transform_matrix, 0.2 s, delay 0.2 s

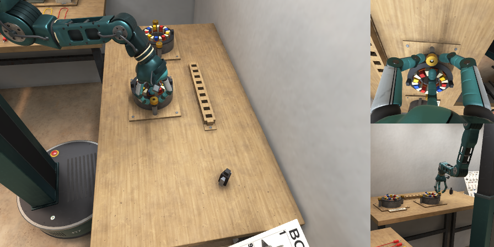R 480 -154 99, 0 0 -100, -83 56 0, 36, tips 0 -26 152, 23 13 152, -23 13 152. Base. Camera 387 -712 665, 22 58 -78, 95 -30 5
matrix: -0.560 -0.828 -0.001 0.480 -0.828 0.560 0.004 -0.154 -0.003 0.003 -1.000 0.099; gripper: 0.036; thumb: 0.000 -0.026 0.152; index: 0.023 0.013 0.152; middle: -0.023 0.013 0.152
base: 0.000 0.000 0.000

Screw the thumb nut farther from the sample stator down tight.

matrix: -0.567 -0.824 0.000 0.480 -0.824 0.567 0.004 -0.153 -0.003 0.003 -1.000 0.088; gripper: 0.025; thumb: 0.000 -0.020 0.152; index: 0.018 0.010 0.152; middle: -0.017 0.010 0.152
